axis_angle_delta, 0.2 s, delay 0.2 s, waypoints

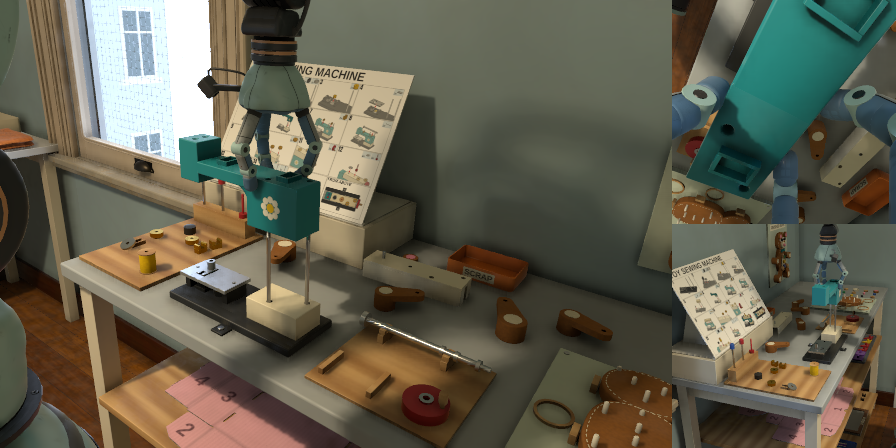R 402 46 228, 0 0 -100, 100 1 0, 56, tips 0 -45 147, 27 17 145, -26 17 145. Base. Camera -125 -429 435, 76 53 -37, 58 -81 5

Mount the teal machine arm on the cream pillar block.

position: 0.0 0.0 -1.3; rotation: -0.08 -0.75 -0.65 0.2; gripper: 4.1; thumb: 0.0 2.4 -0.7; index: -0.2 -1.5 -0.3; middle: 0.1 -1.4 -0.3
base: 0.0 0.1 0.0
